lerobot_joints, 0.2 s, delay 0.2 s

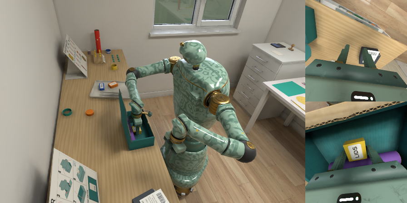R joints 95 13 -96 93 113 -100 118, 484 -10 29, 1 0 -100, 13 99 0, 64. L joints 97 74 -68 118 132 -122 86, 460 359 193, 17 0 -99, -1 100 -1, 40. Torso joints 242. Base. Camera 815 814 972, -37 -69 -62, -90 42 6
{"right_j1.pos": 94.7, "right_j2.pos": 13.5, "right_j3.pos": -95.6, "right_j4.pos": 92.5, "right_j5.pos": 112.5, "right_j6.pos": -99.9, "right_j7.pos": 118.3, "right_grip.pos": 58, "left_j1.pos": 96.6, "left_j2.pos": 74.1, "left_j3.pos": -68.3, "left_j4.pos": 118.2, "left_j5.pos": 131.8, "left_j6.pos": -121.5, "left_j7.pos": 86.1, "left_grip.pos": 37, "t1.pos": 241.9, "forward.pos": 0.0, "left.pos": 0.0, "turn_left.pos": 0.0}

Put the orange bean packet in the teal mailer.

{"right_j1.pos": 101.0, "right_j2.pos": 14.3, "right_j3.pos": -93.5, "right_j4.pos": 96.2, "right_j5.pos": 120.8, "right_j6.pos": -104.4, "right_j7.pos": 122.4, "right_grip.pos": 58, "left_j1.pos": 96.7, "left_j2.pos": 74.1, "left_j3.pos": -68.2, "left_j4.pos": 118.3, "left_j5.pos": 131.9, "left_j6.pos": -121.6, "left_j7.pos": 86.1, "left_grip.pos": 37, "t1.pos": 241.7, "forward.pos": 0.2, "left.pos": -0.1, "turn_left.pos": 0.0}
